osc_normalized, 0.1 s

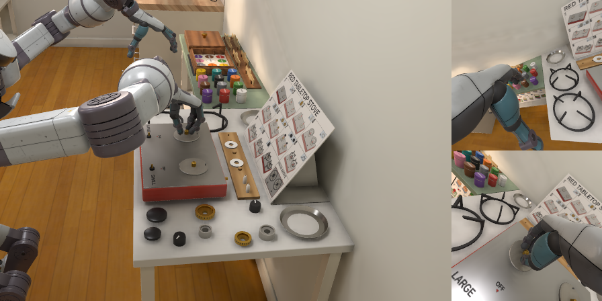R 736 107 91, 0 -2 -100, 95 30 0, 14, tips 21 41 153, 34 75 154, 9 76 154. L 642 415 244, 1 0 -100, -94 -34 -1, 119, tips 22 29 142, 30 -145 144, 6 -145 145. Base. Camera 576 -1195 843, 19 82 -53, 98 -18 8

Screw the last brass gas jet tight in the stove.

[0.000, 0.000, 0.000, -0.001, -0.002, 0.112, 0.90, 0.000, 0.011, 0.000, 0.000, -0.013, 0.000, 0.000, -0.013, 0.000, 0.000, 0.000, 0.000, 0.000, 0.000, 0.000, -1.00, 0.000, 0.000, 0.000, 0.000, 0.000, 0.000, 0.000, 0.000, 0.000, 0.000, 0.000, 0.000]
